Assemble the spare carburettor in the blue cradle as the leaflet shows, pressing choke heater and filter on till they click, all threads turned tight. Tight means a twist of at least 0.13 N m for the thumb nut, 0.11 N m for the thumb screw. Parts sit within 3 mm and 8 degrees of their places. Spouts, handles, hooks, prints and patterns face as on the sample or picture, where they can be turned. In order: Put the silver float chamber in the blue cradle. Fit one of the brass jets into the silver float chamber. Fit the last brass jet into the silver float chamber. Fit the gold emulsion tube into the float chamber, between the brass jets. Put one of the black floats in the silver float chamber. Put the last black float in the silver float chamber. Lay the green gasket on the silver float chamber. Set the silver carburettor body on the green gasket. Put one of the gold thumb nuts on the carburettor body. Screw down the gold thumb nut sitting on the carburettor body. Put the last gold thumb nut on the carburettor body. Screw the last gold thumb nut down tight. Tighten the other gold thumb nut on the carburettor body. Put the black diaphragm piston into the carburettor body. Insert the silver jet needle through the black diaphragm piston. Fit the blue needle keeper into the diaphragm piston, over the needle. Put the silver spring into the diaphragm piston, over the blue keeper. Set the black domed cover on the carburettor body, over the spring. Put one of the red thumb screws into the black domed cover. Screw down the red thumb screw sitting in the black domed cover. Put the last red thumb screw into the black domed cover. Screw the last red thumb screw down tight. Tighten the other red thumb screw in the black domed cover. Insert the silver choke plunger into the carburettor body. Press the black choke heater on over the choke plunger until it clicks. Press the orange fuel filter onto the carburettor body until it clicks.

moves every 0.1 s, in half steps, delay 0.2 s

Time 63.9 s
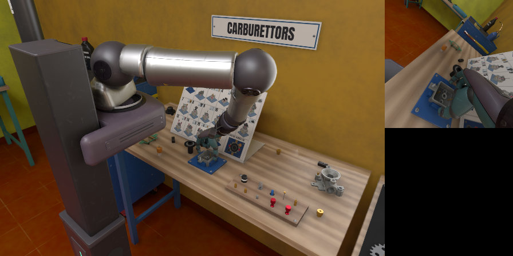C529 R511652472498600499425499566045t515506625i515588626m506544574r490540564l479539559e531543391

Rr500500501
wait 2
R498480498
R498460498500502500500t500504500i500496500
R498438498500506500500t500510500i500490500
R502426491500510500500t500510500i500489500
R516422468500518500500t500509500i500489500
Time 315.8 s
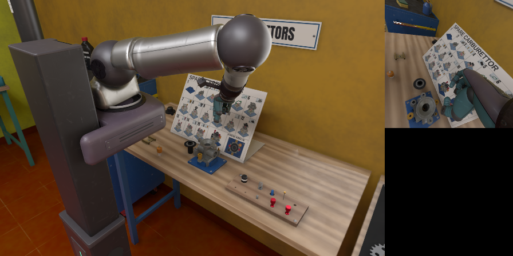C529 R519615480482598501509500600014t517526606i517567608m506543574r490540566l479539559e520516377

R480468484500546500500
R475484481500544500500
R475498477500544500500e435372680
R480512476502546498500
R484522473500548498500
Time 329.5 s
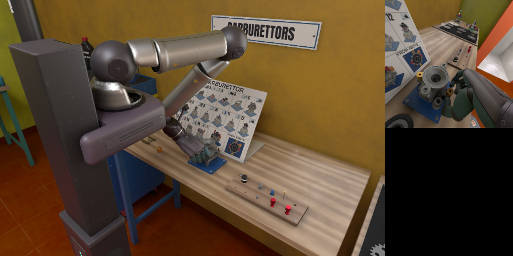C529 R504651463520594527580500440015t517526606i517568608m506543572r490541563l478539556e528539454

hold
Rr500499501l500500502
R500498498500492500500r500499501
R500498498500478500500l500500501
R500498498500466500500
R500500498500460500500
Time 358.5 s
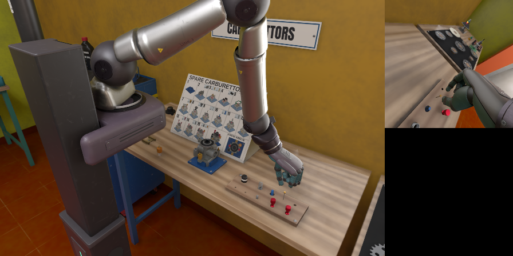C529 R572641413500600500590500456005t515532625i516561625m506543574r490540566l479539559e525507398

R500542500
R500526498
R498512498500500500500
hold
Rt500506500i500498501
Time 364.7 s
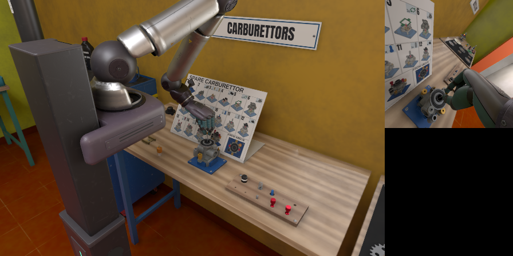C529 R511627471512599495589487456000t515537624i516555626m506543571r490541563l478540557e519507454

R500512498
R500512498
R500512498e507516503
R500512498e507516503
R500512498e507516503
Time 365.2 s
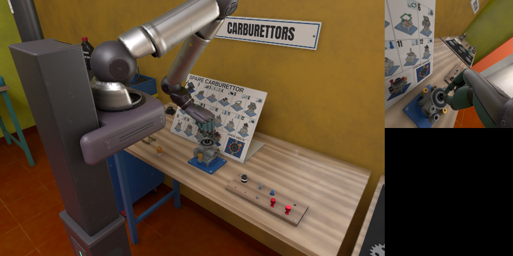C529 R511630471512599495589487456000t515537624i516555626m506543571r490541563l478540557e520510455

R500512498
R498508498
R498504498
hold
R500500498
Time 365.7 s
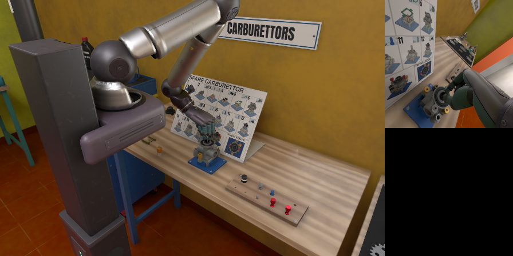C529 R511632471512599495589487456000t515537624i516555626m506543571r490541563l478540557e520513456

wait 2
Rt501501500i500499500
Rt500499500i500499500
Rt500498500i500502500
Rt500496500i500504500
Rt500496500i500505500
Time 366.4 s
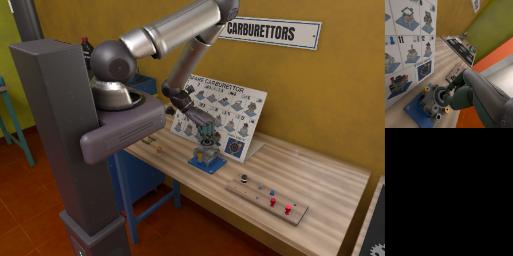C529 R511632471512599495589487456000t515536624i516555626m506543571r490541563l478540557e521513456

Rt500498500i499505500m500500501r500500501l500500501
Rm500500502r500500502l500500502
Rm500500502
Rm500500502r500500502
hold
Ri500500499l501499501
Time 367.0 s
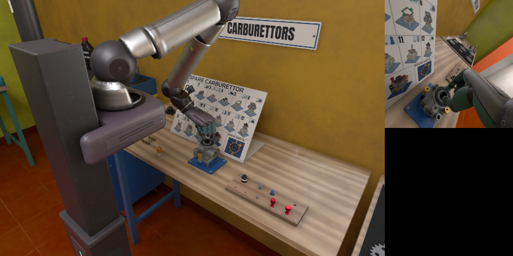C529 R511632471512599495589487456005t515533624i515562626m506543573r490541565l478540559e521513456

Rm500500501
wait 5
R500480498t500498500i500502500
R503460493500498500500
R522446477500492502500
R545450453501484504500
R571474429501480506500e505440399
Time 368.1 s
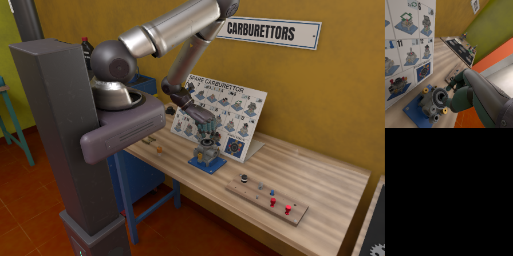C529 R512627470512599495590487457007t515531624i516563625m507543574r490541566l479539560e519507453

R584500414501476506500e513462391
R589522409503476505500e518484392
R590532407503476505500e515494399
R588536407501476506500e513500401
R588536407501476504500e511504399
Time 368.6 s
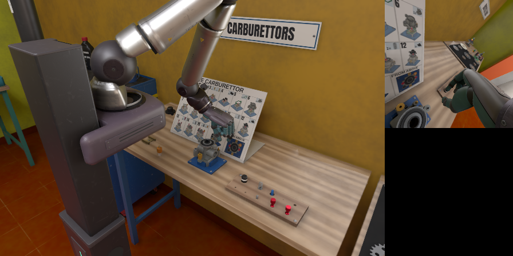C529 R528626455508600498595492471008t515531624i516563625m507543574r490541566l479539560e521498435

R589536409501476504500
R589536409501476504500
R589536411501476506500
R583538412501476506500
R571538423501478504500e503530420
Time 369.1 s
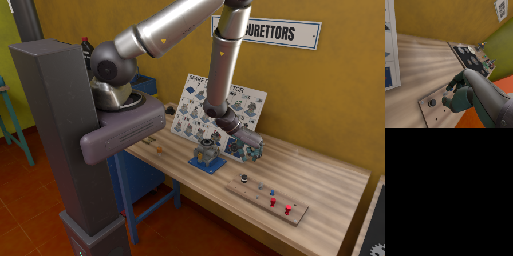C529 R550635434503600500600497491008t515531624i516563625m507543574r490541566l479539560e524500410

R558536436498482502500e504534432
R543530454498488502500
R530526469500490502500
R517524484
R509520492500494500500
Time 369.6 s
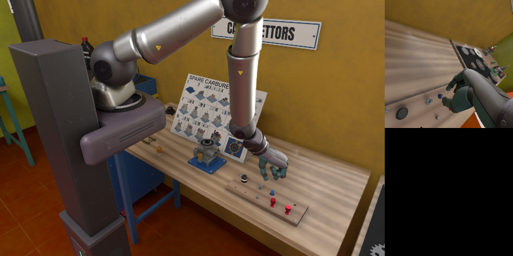C529 R563643420500600500600500504008t515531624i516563625m507543574r490541566l479539560e524507396

R502514498
hold
hold
hold
hold
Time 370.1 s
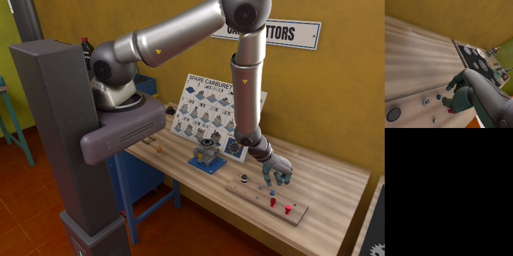C529 R565646419500600500600500507008t515531624i516563625m507543574r490541566l479539560e525510394

hold
R496498501
R495498503
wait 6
R498516498
R498534498
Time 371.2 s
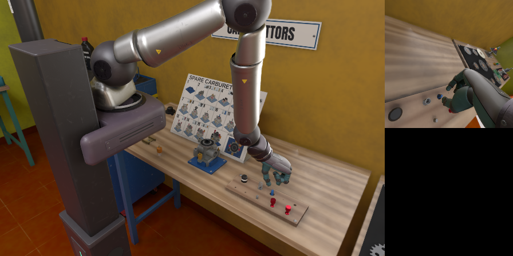C529 R564646420500600500600500507008t515531624i516563625m507543574r490541566l479539560e525510395

R498546498
R500542500
R498528500
hold
hold
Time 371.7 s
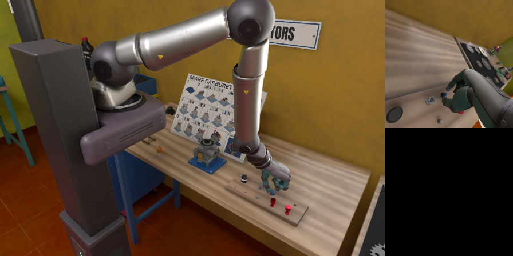C529 R564654420500600500600500507008t515531624i516563625m507543574r490541566l479539560e528518394

Rt500505500i500497500
hold
Ri500497500
Rt500503500i500497500
Rt499500500i499500500
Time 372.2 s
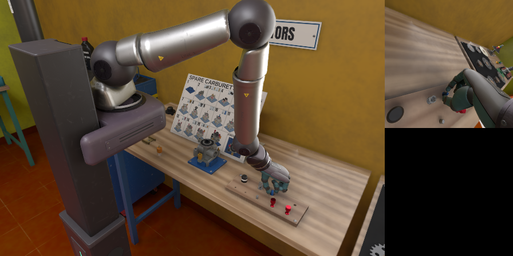C529 R564655420500600500600500507002t515535624i516560625m507543574r490541566l479539560e528518394

Rt500504499i500497499m500500498r500500499l500500499
Rm500500497r500500497l500500498
Rm500500497l501500497
Rm500500497r500500497
Rm500500497l500501498
Rr500501498
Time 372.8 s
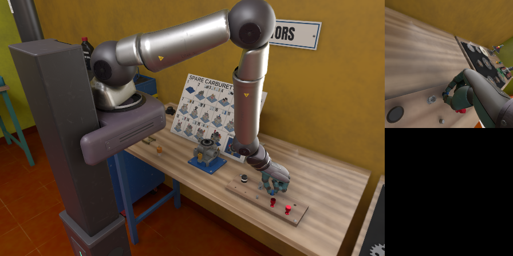C529 R564655420500600500600500507000t515537624i516559625m507544572r490541563l479539558e528518394

Rm500500498l500501499
R498496498
R498484498
R496466501
R489448504
R474434512
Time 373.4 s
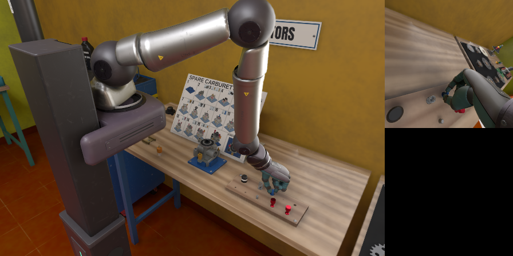C529 R564654419500600500600500507000t515537624i516559625m507544568r490541561l479540555e528517394

R448432526
R423434539e476438520
R402444550e481450525
R393454554
R392462558
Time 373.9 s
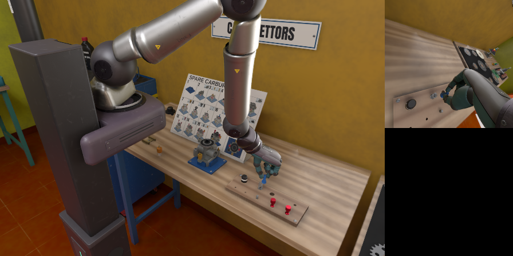C529 R553639426500600500600500507000t515537624i516559625m507544568r490541561l479540555e523502398

R396464566
R402464575
R410464583e500488574
R420466593
R427466598
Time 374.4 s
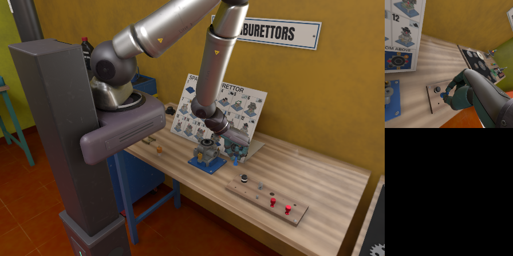C529 R530630441500600500600500507000t515537624i516559625m507544568r490541561l479540555e522497411

R436468602
R442472601e487492591
R450480589
R459486574
R469496556
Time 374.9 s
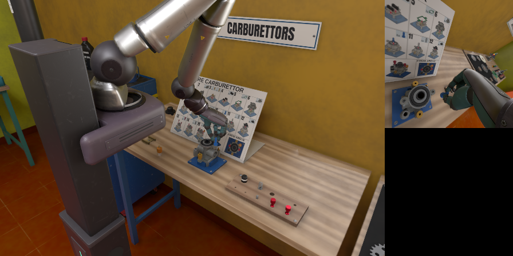C529 R516624462500600500600500507000t515537624i516559625m507544568r490541561l479540555e520495431

R478504540
R485512524
R492514512
R497510505502500500500
hold
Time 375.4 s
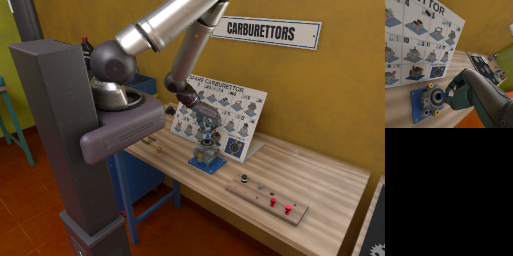C529 R511625471500600500600500507000t515537624i516559625m507544568r490541561l479540555e519498440

hold
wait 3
R499500496
R501500496
hold
hold
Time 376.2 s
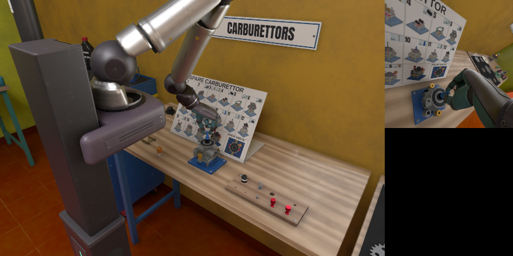C529 R512626471500600500600500507000t515537624i516559625m507544568r490541561l479540555e520499440

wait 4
R498502498
R498506498500500498500
R496508499499500496500
R496510499
R498510498
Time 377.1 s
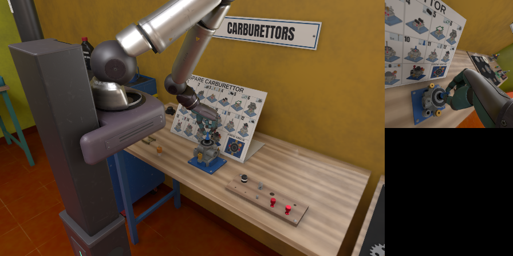C529 R512627471501600500600499507000t515537624i516559625m507544568r490541561l479540555e520500441

R498512498500500498500
R500512498
R498512498
R500510498
R500510498e508516500
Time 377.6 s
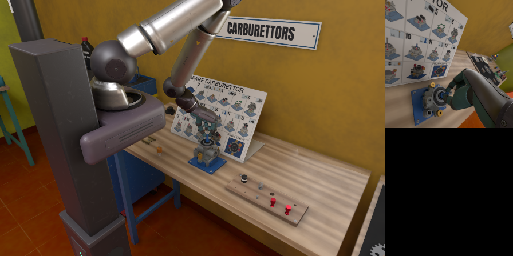C529 R511629471502600500600498507000t515537624i516559625m507544568r490541561l479540555e522504444

R500510498e508516498
R500512498
R498510498
hold
hold
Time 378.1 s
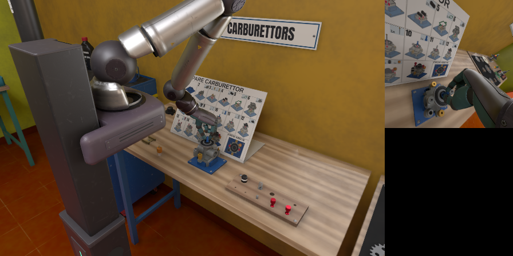C529 R511632471502600500600498507000t515537624i516559625m507544568r490541561l479540555e523507444

hold
Rt500502500
Rt500501500i500499500
Rt500499500i500501500
Rt500497500i500503500
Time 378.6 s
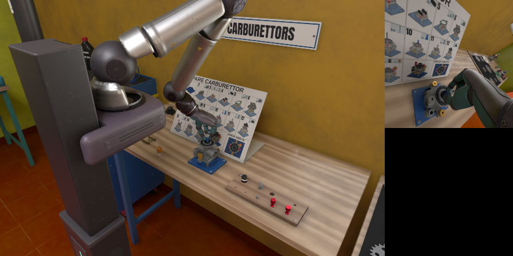C529 R511632471502600500600498507000t515537624i516559625m507544568r490541561l479540555e523507444

hold
Rt500497500
Rt500497500m500500502r500500502l500500502
Rt500497500m500499503l500499503
Ri499501500m500500505r500500502
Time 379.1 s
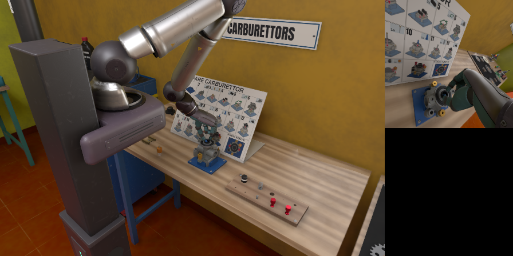C529 R511632471502600500600498507005t515533624i516561625m507544569r490541561l479540556e523507444

Rm500499503r500500502l500500502
Rm499500502l500500502
Rm499500501r500500502
R500498498r500499501
R500490498r500499501
R500480498
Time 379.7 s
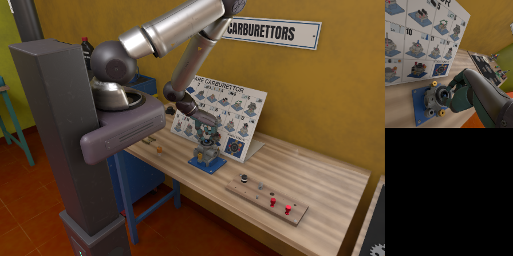C529 R511632471502600500600498507007t515531624i515562625m506543573r490541565l478539560e523507444

R500474498
R498476498
R498484498
hold
hold
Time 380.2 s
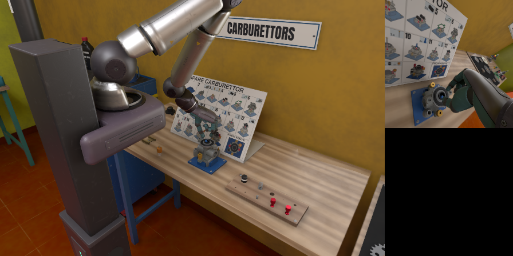C529 R511628471502600500600498507007t515531624i515562625m506543574r490540566l478539560e521502443

hold
Ri500501501
Rt500495501i500507502m500500505
Rt500482503i499520503m499504522
Rt500468501i505532500m499525542
Rt500464498i505531498m499549543
Rt501474496i508522496m501557526
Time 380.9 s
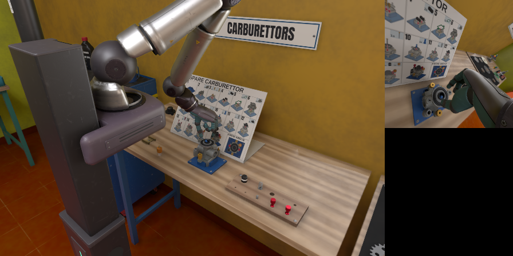C529 R511628471502600500600498507037t515514627i516583628m505548599r490540566l478539560e521502443

Rm501536508
Rm501518501
Rm501506500
hold
hold
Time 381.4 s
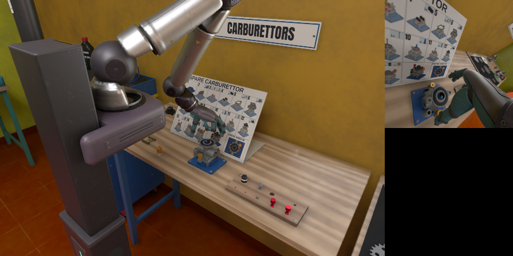C529 R511628471502600500600498507096t516488623i524605624m506606626r490540566l478539560e521502443

R508494490t499506501i500496501m500497500
R520490479t499517501i500484501m500488499
R536494459m500489500
R551502444t500513500i500488500m500488500e507486437
R563512431500500502500t500514500i500488500m500488500e512492424
R572518425t500515500i500488500m500488500e511496418
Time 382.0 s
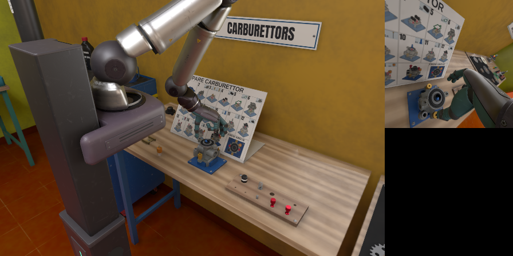C529 R515627467502600500600498507074t515504624i524590625m506595625r490540566l478539560e521499436

R573522423t500514500i500488500m500488500e509500420
R573522423t500510500i500488500m500488500e508504423
R573522423t500508500i500490500m500488500e506504425
R573524423t500502500i500495500m500490500e505506427
R573524421t500502500i500497500m500495500e502510432
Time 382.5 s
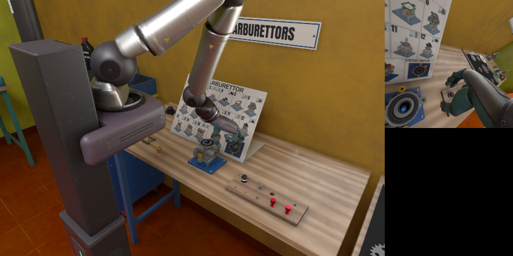C529 R531631451501600500600499507036t515523624i524572625m506575625r490540566l478539560e523499418

R571524423500502500500m500499500e500512434
R566524428t501504499i500497499m500499499r500500498l501500498e501514440
R558526436500500502500t500501500i500499500m500498500r499500500l501500500e502518451
R546524449i500501500m500499500r500500501e504520460
R536522459500500500500l500500501e504522471
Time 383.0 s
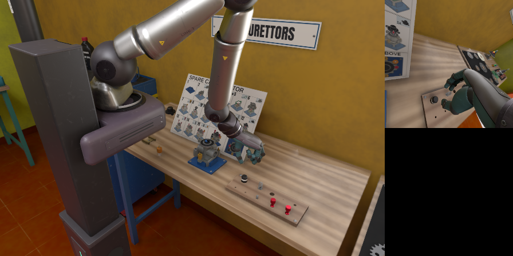C529 R546637436501600500600499506027t515526624i524567625m506568625r490540565l479539559e524501407

R525522472e507522476
R518520480e506522482
R510518490e508520488
R503516493
R500510498
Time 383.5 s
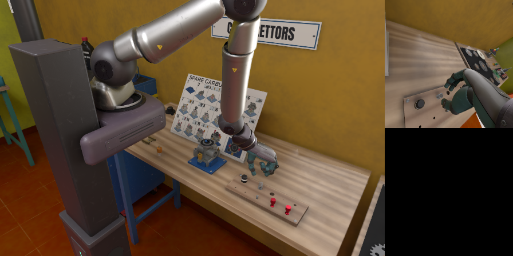C529 R555642427500600500600500506027t515526624i524568625m506567625r490540566l479539560e525507399

hold
R498500500
hold
hold
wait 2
R496498501
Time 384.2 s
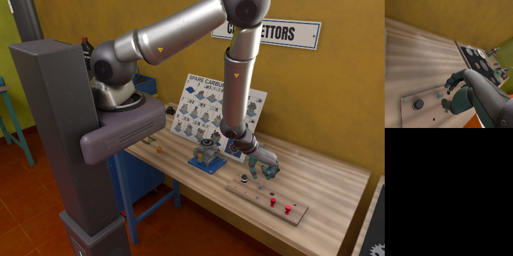C529 R555644427500600500600500506027t515526624i524568625m506567625r490540566l479539560e526508399

hold
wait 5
R498516500
R498536500
R498546500
R498544498
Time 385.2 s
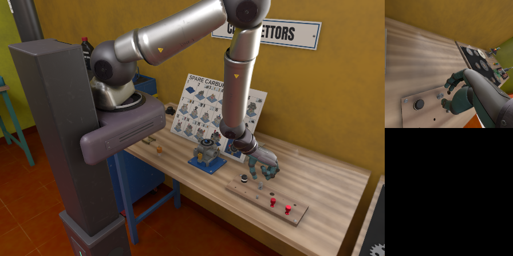C529 R555647427500600500600500506027t515526624i524568625m506567625r490540566l479539560e527511399

R498528498500500500500
hold
hold
Rt500505500i500495500m500495500
hold
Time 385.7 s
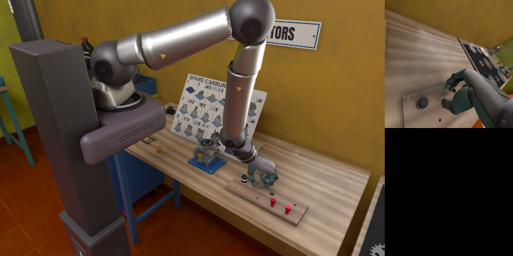C529 R555653427500600500600500506027t515526624i524568625m506567625r490540566l479539560e529517399

Rt500505500i500495500m500495500
Rt500504500i500495500m500495500
Rt500504500i500495500m500495500
Rt500504500i500495500m500495500
Rt500504500i500495500m500495500
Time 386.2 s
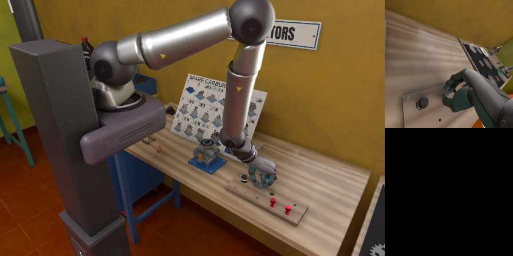C529 R555653427500600500600500506012t515533624i524560625m506559625r490540566l479539560e529517399

Rt500500499i500495500m500500499
Rt500504499i499499499m500498499
Rt501509497i499498498m500497498r500500498l500500498
Rm500496499r500500497
Ri499497499l501500497
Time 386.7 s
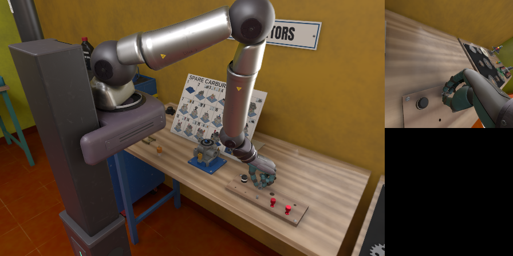C529 R555653427500600500600500506008t515534624i524557625m506558625r490540566l479539559e529517399

Rr500500497
Rt500506498i499496499r500500497l501501497
Rm499496498r500500497
Rt499507498r500500497l500500498
R498496500r500500497l500500498
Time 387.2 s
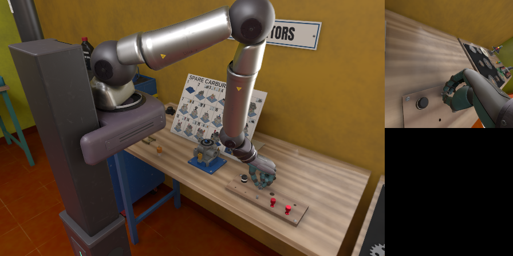C529 R555653427500600500600500506007t516536624i524557625m507557625r490540561l479540555e529517399

R498484500l500500498
R495468503500498500500i499496499r499501498l500501498
R485452514500492500500t500508498
R469444527500482500500l500501499
R449440548500472500500m500496498r500501499l500501499e477444509
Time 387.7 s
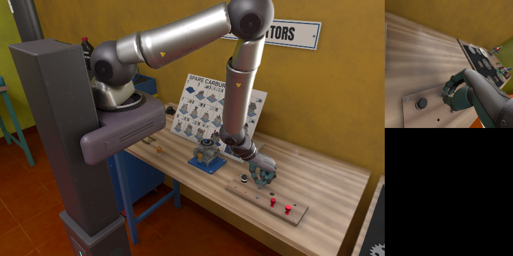C529 R555648428500600500600500508006t515536624i523557625m506557625r490541557l479541552e528512400

R434436563500466500500i499495498e475444518
R424436576500464500500t499508497r500501499e476444522
R419436579500462500500t499509497m500495498r500502499e474444532
R417440579500462500500
R419440579500460500500
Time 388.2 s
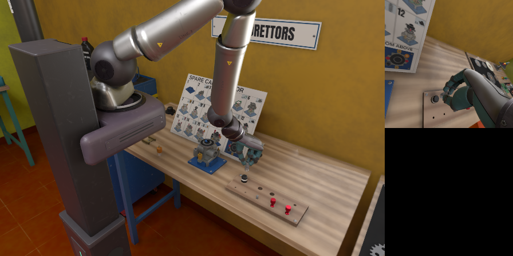C529 R541635441500600500595500532006t515536624i523556625m506557625r490542556l478542551e522500404

R419440579500460502500
R419440579500462502500
R419444579500462502500
R422450576502464500500e466458542
R430466566502468500500e477474538
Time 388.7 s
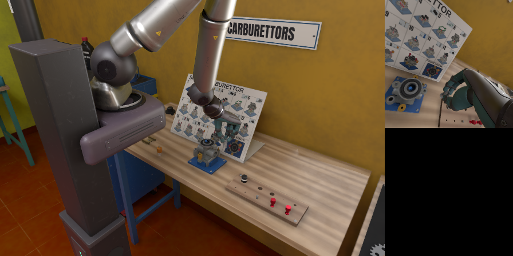C529 R523622459500600499581500558006t515536624i523556625m506557625r490543556l478542551e515487415

R442484555502474500500e493492534
R457506540500480500500e511512530
R473520524500486500500
R486524511500490502500
R495522503500492502500
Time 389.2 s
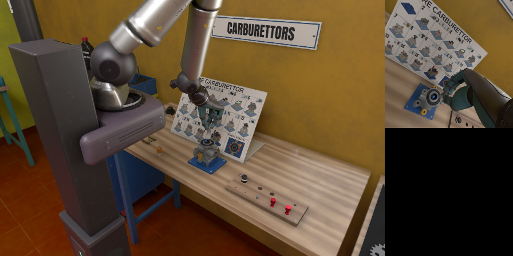C529 R511619471500600500569500573006t515536624i523556625m506557625r490543556l478542551e513486423

R498514500
hold
hold
hold
hold
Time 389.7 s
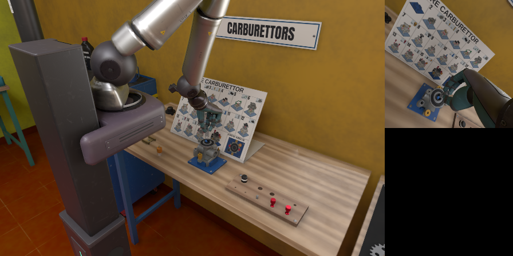C529 R511622472500600500566501575006t515536624i523556625m506557625r490543556l478542551e516489423

hold
R499500496
hold
hold
R500498498
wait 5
R498502498
R497506497503500503500
R497510497503500505500
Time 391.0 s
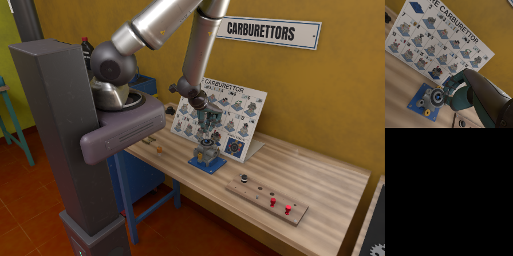C529 R511622471500600500566501575006t515536624i523556625m506557625r490543556l478542551e516489423

R497510497506500509500
R497510497
R497510497503500505500
R498508498
R500506498
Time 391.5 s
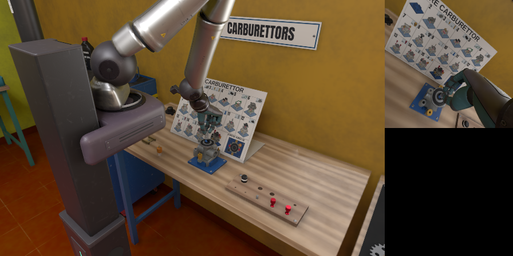C529 R511624471495600502566501575006t515536624i523556625m506557625r490543556l478542551e519492419

R500506500t498509497
R502504500
R502502500
R504500499
R504500499
